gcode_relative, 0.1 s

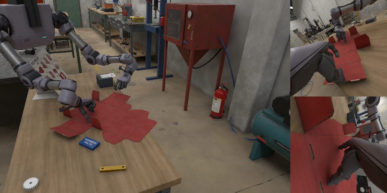R 556 -41 796, 41 29 -86, -53 85 4, 72, tips 15 -11 123, 26 107 124, 5 43 74, -11 40 66, -27 38 59. L 527 250 835, -11 -34 -93, -29 91 -29, 22, tips 16 -22 108, 23 -75 110, 5 -43 75, -11 -40 66, -27 -38 59. Base. Camera 1364 -748 1447, -47 76 -45, 85 53 1

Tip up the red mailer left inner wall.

T1 G91 G1 X0.0 Y0.0 Z0.0 A0.0 B0.0 C0.0 S56.5
T2 G91 G1 X-0.2 Y4.6 Z-6.4 A-0.5 B-0.3 C-0.1 S26.2
